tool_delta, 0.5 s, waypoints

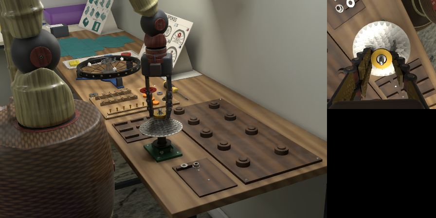R -42 536 1296, 0 100 0, -99 0 10, 40. Camera 1487, -2 38 92, 100 6 0

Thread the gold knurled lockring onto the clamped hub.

R499500500500500582515
